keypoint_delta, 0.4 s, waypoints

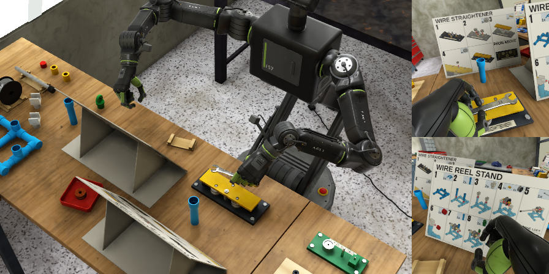R -257 1351 1411, 39 85 -34, -63 -1 -78, 8, tips 18 31 107, 18 63 108, 7 44 74, -10 40 66, -22 39 59. L 68 1412 1139, -44 87 23, 53 5 85, 2, tips 18 -33 107, 19 -57 109, 7 -44 64, -10 -42 58, -22 -41 52. Base. Camera 1497, -1 73 68, 100 2 0

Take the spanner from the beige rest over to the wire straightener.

R501499499496502498501502505t500501500i501499500m500500500l500499499 L542510437497500496502501504t500498498i501505497m500500500r501500500l501501501 B500500500
